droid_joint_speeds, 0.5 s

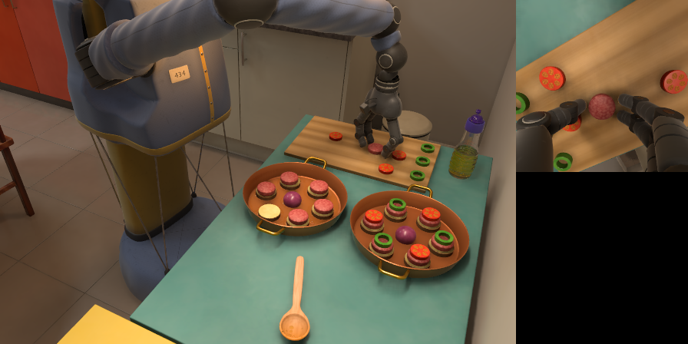R joints 119 3 -112 94 -68 27 21, 719 166 34, 0 1 -100, -94 34 0, 53, tips 0 -39 177, 15 37 178, -15 37 178. Torso joints 447. Base. Camera 1136 -894 729, -51 63 -59, 78 62 0

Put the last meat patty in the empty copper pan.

[0.00, 0.00, 0.00, 0.00, 0.00, 0.00, 0.00, 0.72, 0.000, 0.009, 0.000, 0.000, -0.008, 0.000, 0.000, -0.009, 0.000, 0.000, 0.000, 0.000, 0.000]
